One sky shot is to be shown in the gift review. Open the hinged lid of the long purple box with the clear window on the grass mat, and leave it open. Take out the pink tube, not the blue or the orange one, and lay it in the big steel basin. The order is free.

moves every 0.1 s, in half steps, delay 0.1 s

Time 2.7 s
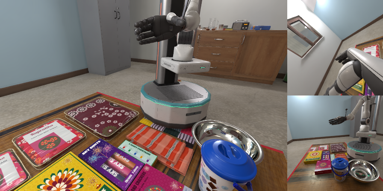C524 R515488385482517403402509520137t521485675i530648677m506649678r482650673l460647646e578408512

hold
Ri499500500m500498500
Ri497500500m500473498r500485502l500497502
Ri494500500m501437479r501441491l502469509
Ri493500499m502424446r502417458l509424494
Rm503447440r503432425l510415454
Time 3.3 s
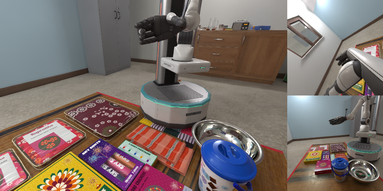C524 R515488385482517403402509520126t521485675i526648677m506614673r482624674l461637651e578408512

Rm502479459r502471436l506448436
Rm501496485r501495468l501487452
Rm500499491l500502483
Rm500500493r501500497l501500495
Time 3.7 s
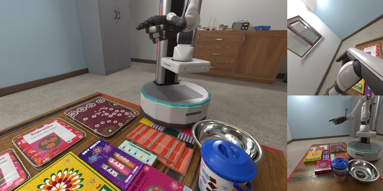C524 R515488385482517403402509520097t521484675i522643678m509562612r485557597l469553593e578408512

R500504500l501500497
R500518500l501500497e500518500
R500536500e500536500
R500548500l500501498e499544496
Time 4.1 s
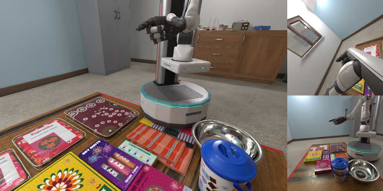C524 R515490385482517403402509520097t521484675i522643678m509562605r486557594l470554587e578409512

R500550500e498542492
R500546500e498542494
R500542500e500542500
R500532500e502540508
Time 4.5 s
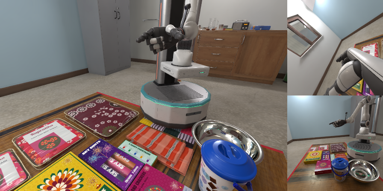C524 R515502385482517403402509520097t521484675i522643678m509562605r486557594l470555585e578421511

R500522500e504536513
hold
hold
hold
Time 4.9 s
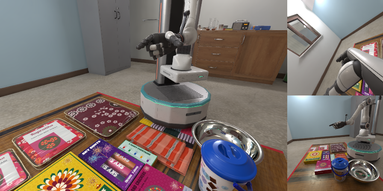C524 R515506385482516403402509520097t521484675i522643678m509562605r486557594l470555585e578425512

hold
hold
R491522505506496505500t500505501i500497500
R480548509512492511500t500510501i500491500
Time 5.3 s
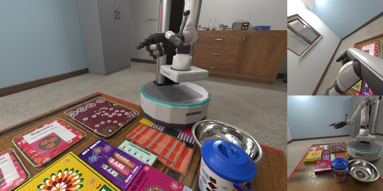C524 R515506385482517403402509519097t521484675i522643678m509562605r486557594l470555585e578425512

R470572512518488517500t500514501i500492499
R466584513523486520500t500513500i500494498
R464592513523486520500t500512500i500493499
R464590513523486520500t500512500i500488500
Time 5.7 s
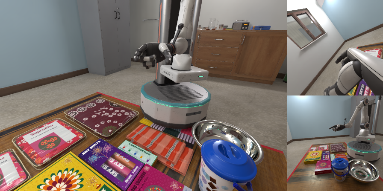C524 R509523388489529405401494510074t522501677i522631678m509562605r486557594l470555585e573426502

R464592513526486521500t500513500i500486500
R464590513524486522500t500512500i500487500
R464592513524486522500t500511500i500487500
R464592513526486521500t500510500i500489500
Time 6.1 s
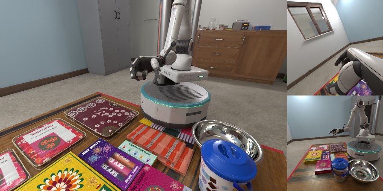C524 R501544391493545411403477496050t522517677i522614678m509562605r486557594l470555585e561432488

R464594513526486521500t500509500i500496500
R466590513524486522500t500498500
R464592513524486522500t500507499i500489499m500500498r499501498l501501498
R466590511523486520500t500501500i500499500m500500501r499500500l501500500
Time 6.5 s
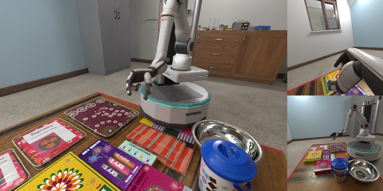C524 R493565394495560420409464479041t522523677i522607678m509562605r486557594l470555585e545442477

R466592511526486521500t500507499i500495499m500500501
R466592513526486521500t499500500i499503500r500500501l500500501
R466592513526486521500
R466592511524486522500t500499501
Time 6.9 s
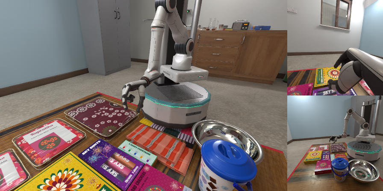C524 R486587397493573432419456461033t521529676i522603677m509562605r486557594l470555585e531455471

R466592511524486522500i500501501
R466592513526486521500
R468592512526486523500
R468592510524486524500
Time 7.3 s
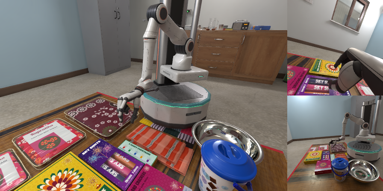C524 R478608400487583446432453444035t521528677i522605678m509562606r486557594l470556585e519469469

R469590510524486522500
R471586509523488520500
R476572510520490517500
R482552508514492512500
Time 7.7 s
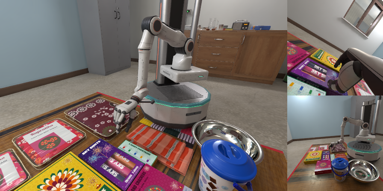C524 R471630403478589460448455427035t521528677i522605678m509562605r486557594l470556585e511487467

R489526504509496508500
R498508501
R502498499
hold
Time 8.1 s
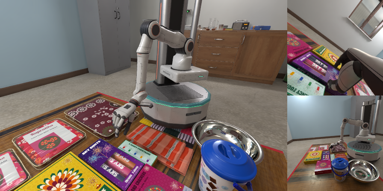C524 R469634404476590463451456425035t521528677i522605678m509562605r486557594l470556585e510489466

hold
R500498500
hold
R500496500
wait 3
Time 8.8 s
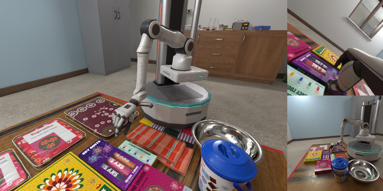C524 R469634404476590463451456425035t521528677i522605678m509562605r486557594l470556585e510489466

R499518484504500499500
R497538465505500496500
R496552453509498495500
R494554449509498495500
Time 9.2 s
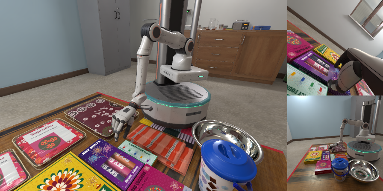C524 R469640399478592466450460423035t521528677i522605678m509562605r486557594l470556585e511493464

R496552455507500496500
R495544466505500496500
R495536477
R493532485
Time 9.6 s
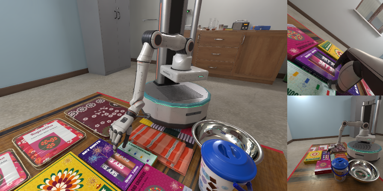C524 R467651390482594471449466421035t521528677i522605678m509562605r486557594l470556585e513502459

R495526491
R495514491
R498510492501500502500
R498510492t500498500
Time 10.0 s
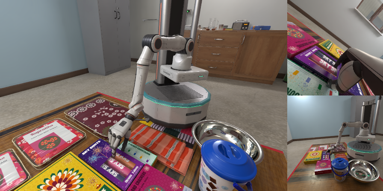C524 R466654388482594471449466421033t521529676i522605678m509562605r486557594l470556585e513508458

R496506493t500498500
R496504493497500503500
R499498496488500508500
R500490500479500513500
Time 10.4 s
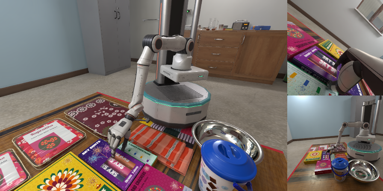C524 R466654387481594470450465421039t521524677i522605678m509562605r486557594l470556585e513508457

R502486506472500517500t500504500
R502484506469500520500t500505500
R504486507467500521500t501506500
R504478507465500522500t501506500
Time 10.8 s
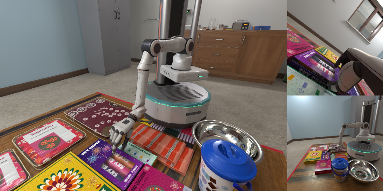C524 R466650388470583453456444430038t521524677i522605678m509562605r486557594l470556585e512514459

R504476507464500520500t500506500
R502476508464500520500t500505499
R503478510463500522500t500504499
R505480509465500522500t500500499
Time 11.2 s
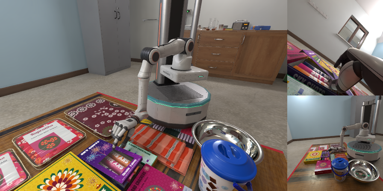C524 R466644388457560433467420449032t522531676i522605678m509562605r486557594l470556585e511530462

R503480510469500520500t500498500
R501478508472500517500t500497501
R497478503482500510500
R492476496t500499500
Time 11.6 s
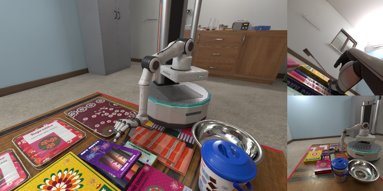C524 R466639390451543424477410464035t521528677i522605678m509562605r486557594l470556585e512540464

R487472492500500500500
R489474491506500498500
R492482496
hold
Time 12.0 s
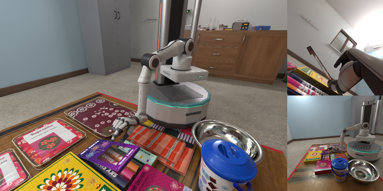C524 R464634388451544424477410463035t521527677i522605678m509562605r486557594l470556585e511535463

hold
hold
R489482504503500491500
R473464508507500481500
R454454521503500476500
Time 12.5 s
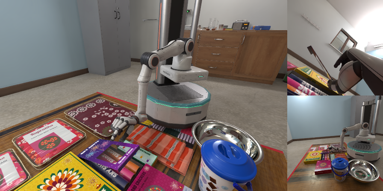C524 R463633388453546425474411462035t522527677i522605678m509562605r486557594l470556585e510532463

R443454533495498472500
R435460540489498472500
R428464544485500473500
R425472547483500472500
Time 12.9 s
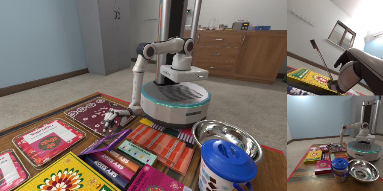C524 R452624394463552423458417464035t522527677i522605678m509562605r486557594l470556585e503519471

R425476547483500474500
R428484546488500475500
R428490544492498473500
R431496541492498473500
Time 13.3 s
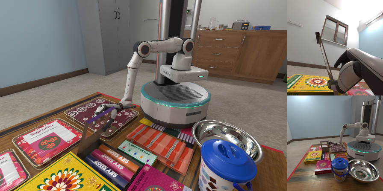C524 R436619404474549417441424474035t522527677i522605678m509562605r486557594l470556585e497518482

R431502541490498476500
R437506539489500478500
R446510540490502482500
R456512552494502489500
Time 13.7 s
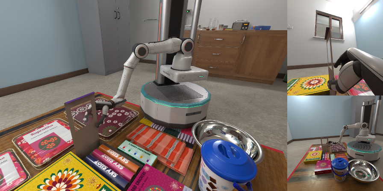C524 R422620413485545412428434478035t522527677i522605678m509562605r486557594l470556585e494523492

R462514565
R459514570506500505500
R455516569513496508500
R454520565519494513500
